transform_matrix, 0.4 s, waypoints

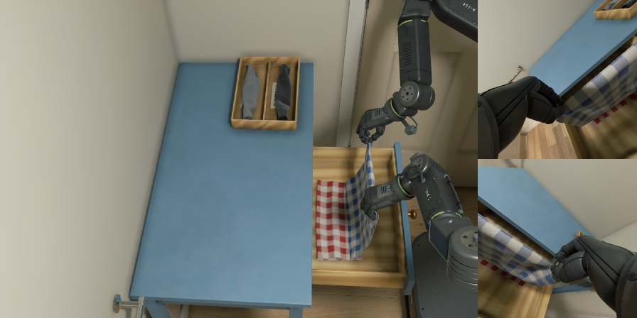R 441 -105 928, 0 0 -100, 100 -8 0, 0, tips 14 39 101, 18 49 105, 3 46 104, -11 44 102, -23 46 92. L 441 117 923, 0 0 -100, -100 0 0, 0, tips 14 -37 103, 17 -49 106, 4 -47 105, -11 -42 102, -23 -44 92. Base. Camera 628 892 2154, 11 -60 -79, -99 -9 -8
right matrix: 0.085 0.996 0.000 0.441 0.996 -0.085 -0.003 -0.105 -0.003 0.000 -1.000 0.928; gripper: 0.000; thumb: 0.014 0.039 0.101; index: 0.018 0.049 0.105; middle: 0.003 0.046 0.104; ring: -0.011 0.044 0.102; little: -0.023 0.046 0.092
left matrix: 0.004 -1.000 -0.002 0.441 -1.000 -0.004 -0.002 0.117 0.002 0.002 -1.000 0.923; gripper: 0.000; thumb: 0.014 -0.037 0.103; index: 0.017 -0.049 0.106; middle: 0.004 -0.047 0.105; ring: -0.011 -0.042 0.102; little: -0.023 -0.044 0.092
base: 0.000 0.000 0.000

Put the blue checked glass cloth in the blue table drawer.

right matrix: 0.086 0.994 -0.073 0.383 0.996 -0.085 0.006 -0.104 0.000 -0.073 -0.997 0.830; thumb: 0.014 0.047 0.097; index: 0.017 0.041 0.102; middle: 0.003 0.045 0.103; ring: -0.011 0.045 0.102
left matrix: 0.004 -0.998 -0.068 0.383 -1.000 -0.004 -0.001 0.117 0.001 0.068 -0.998 0.826; thumb: 0.015 -0.048 0.098; index: 0.017 -0.038 0.102; middle: 0.004 -0.043 0.103
